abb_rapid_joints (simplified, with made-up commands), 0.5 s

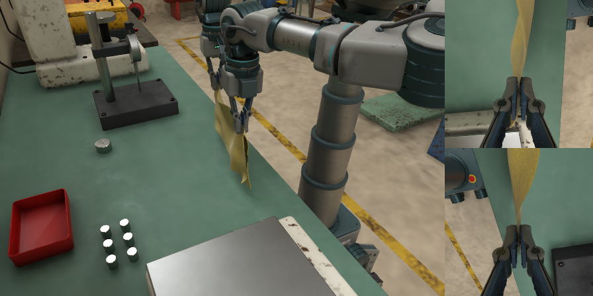R joints 74 33 -88 118 75 -90 2, 380 -83 177, 0 0 -100, 99 -14 0, 3. L joints 75 40 -87 114 77 -88 -24, 415 134 177, 0 0 -100, -99 14 0, 3. Torso joints 505. Base. Camera 687 670 560, -32 -74 -60, -92 40 -1
T_ROB_R: MoveAbsJ [74.4,33.5,-87.5,117.6,75.5,-90.2,1.8], v10, fine, tool0;
T_ROB_R: g_MoveTo 2.6;
T_ROB_L: MoveAbsJ [75.3,40.1,-87.0,114.1,76.9,-88.3,-24.5], v10, fine, tool0;
T_ROB_L: g_MoveTo 2.6;
Set_torso [504.7];
Set_base [0.0,0.0,0.0];

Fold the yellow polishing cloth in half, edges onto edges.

T_ROB_R: MoveAbsJ [72.0,32.5,-86.1,123.6,73.8,-93.1,29.2], v80, fine, tool0;
T_ROB_R: g_MoveTo 0.0;
T_ROB_L: MoveAbsJ [78.1,35.3,-88.4,104.9,78.9,-86.8,-48.8], v100, fine, tool0;
T_ROB_L: g_MoveTo 5.3;
